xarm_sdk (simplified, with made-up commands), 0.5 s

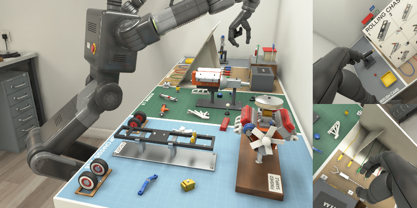R 560 -274 979, 24 -21 -95, -71 63 -32, 30, tips 15 25 124, 23 69 125, 6 70 125, -10 40 66, -21 39 60. L 548 253 1116, 0 0 -100, -62 78 0, 96, tips 15 12 123, 21 -106 124, 4 -106 125, -13 -107 122, -28 -104 102. Base. Camera -327 -1186 1181, 41 83 -38, 89 -45 -2
right.set_servo_cartesian([559.8, -274.5, 979.1, -161.5, -0.1, -131.7])
right.set_gripper_position(262)
right.move_thumb(15.1, 24.8, 124.4)
right.move_index(23.3, 69.3, 125.4)
right.move_middle(6.0, 69.5, 125.3)
right.move_ring(-10.1, 39.7, 65.9)
right.move_little(-21.4, 39.1, 59.7)
left.set_servo_cartesian([547.7, 253.2, 1115.5, -179.8, 0.0, -141.5])
left.set_gripper_position(850)
left.move_thumb(15.1, 12.0, 123.1)
left.move_index(21.1, -105.7, 124.2)
left.move_middle(4.0, -106.2, 125.3)
left.move_ring(-12.5, -106.9, 121.5)
left.move_little(-28.1, -104.4, 102.2)
base.move(0.0, 0.0, 0.0)

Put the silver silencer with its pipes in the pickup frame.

right.set_servo_cartesian([564.5, -234.5, 892.4, -169.7, -0.1, -132.5])
right.set_gripper_position(266)
right.move_thumb(15.3, 24.5, 124.4)
right.move_index(23.3, 69.4, 125.4)
right.move_middle(5.9, 69.7, 125.3)
right.move_ring(-10.1, 39.7, 65.8)
right.move_little(-21.1, 39.4, 59.6)
left.set_servo_cartesian([548.2, 254.3, 1115.0, -179.8, 0.0, -141.5])
